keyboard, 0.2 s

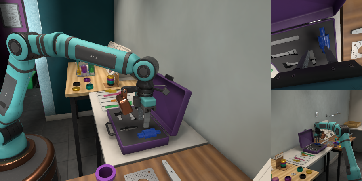R 46 369 592, 0 100 0, 34 0 -94, 49. Camera 452, 1 37 93, 100 -4 0

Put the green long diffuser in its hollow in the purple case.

> a21 f5 w52 x7
